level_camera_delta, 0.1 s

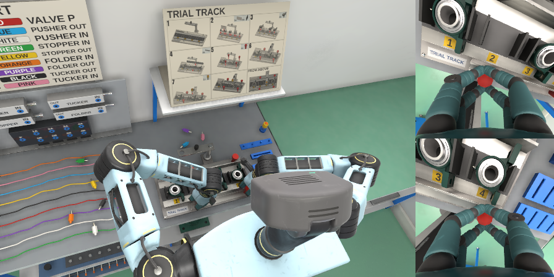R 326 1042 435, -2 100 6, 78 -2 62, 0, tips 19 -5 129, 19 4 130, -19 5 130, -19 -4 130. L 136 1043 373, -1 100 7, 79 -3 61, 0, tips 20 4 129, 19 -5 130, -19 -4 129, -19 5 130. Base. Camera 1107, 13 84 52, 99 -15 0

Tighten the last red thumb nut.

R499499500499573504500t500524484i500463470m500464470r500537469 L499498500499573506500t499477485i500537470m500535472r500463470 B500500500
